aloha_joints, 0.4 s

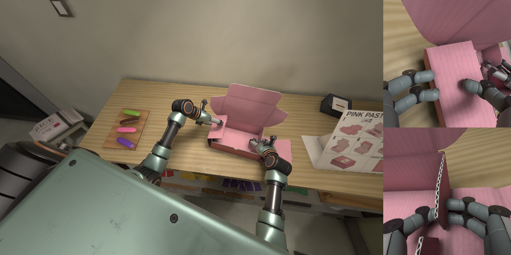R joints 2 -7 89 12 -39 72, 610 -142 18, 78 21 -58, 20 -98 -9, 0, tips 0 -10 129, 12 6 130, -12 6 131. L joints 11 -2 97 32 -78 87, 572 102 88, 45 -55 -71, -22 -83 50, 35, tips 0 31 130, 12 -25 131, -12 -17 122. Torso joints 767. Base. Camera 113 32 697, 52 23 -82, 41 -91 0
[0.188, -0.029, 1.690, 0.564, -1.360, 1.510, 0.27, 0.000, 0.031, 0.130, 0.012, -0.025, 0.131, -0.012, -0.017, 0.122, 0.039, -0.127, 1.545, 0.210, -0.683, 1.264, 0.00, 0.000, -0.010, 0.129, 0.012, 0.006, 0.130, -0.012, 0.006, 0.131, 0.767, 0.000, 0.000, 0.000]

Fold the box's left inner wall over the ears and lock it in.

[0.218, -0.119, 1.535, 0.405, -1.364, 1.552, 0.28, 0.000, 0.031, 0.131, 0.012, -0.021, 0.130, -0.012, -0.022, 0.130, 0.031, -0.128, 1.515, 0.233, -0.631, 1.238, 0.00, 0.000, 0.002, 0.122, 0.012, -0.003, 0.126, -0.012, -0.004, 0.124, 0.765, 0.000, 0.000, -0.001]
